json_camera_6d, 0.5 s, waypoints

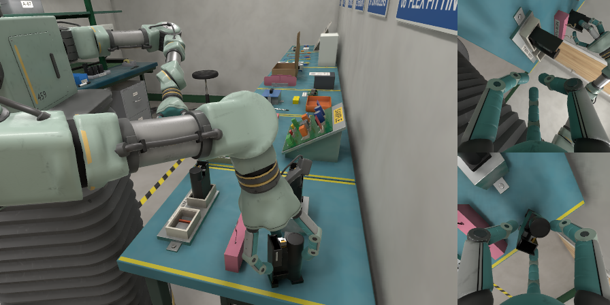R 91 163 463, 31 83 47, 14 45 -88, 60, tips 0 -38 147, 33 19 147, -33 19 146. L -143 -18 739, 14 86 -48, 84 -37 -41, 20, tips 0 18 146, 15 -9 147, -15 -9 146. Camera 438, -5 -89 -46
{"right": {"position": [0.091, 0.163, 0.463], "rotation": [0.941, -0.337, -0.022, 0.141, 0.454, -0.880], "gripper": 0.060, "thumb": [0.000, -0.038, 0.147], "index": [0.033, 0.019, 0.147], "middle": [-0.033, 0.019, 0.146]}, "left": {"position": [-0.143, -0.018, 0.739], "rotation": [0.529, 0.348, 0.774, 0.837, -0.366, -0.407], "gripper": 0.020, "thumb": [0.000, 0.018, 0.146], "index": [0.015, -0.009, 0.147], "middle": [-0.015, -0.009, 0.146]}}

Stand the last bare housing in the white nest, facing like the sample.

{"right": {"position": [0.093, 0.172, 0.468], "rotation": [0.941, -0.339, -0.023, 0.141, 0.453, -0.880], "gripper": 0.052, "thumb": [0.000, -0.033, 0.147], "index": [0.028, 0.016, 0.147], "middle": [-0.029, 0.017, 0.146]}, "left": {"position": [-0.143, -0.018, 0.739], "rotation": [0.529, 0.348, 0.774, 0.837, -0.367, -0.407], "gripper": 0.020, "thumb": [0.000, 0.017, 0.146], "index": [0.015, -0.009, 0.147], "middle": [-0.015, -0.009, 0.146]}}
